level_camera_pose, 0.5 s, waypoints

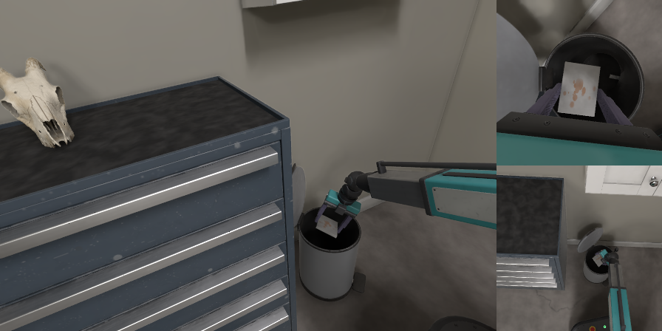R 245 841 777, -31 94 15, 85 34 -41, 88. Camera 1222, -7 54 84, 99 12 0
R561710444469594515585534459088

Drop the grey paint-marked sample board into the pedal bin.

R561723444469594515585534459108
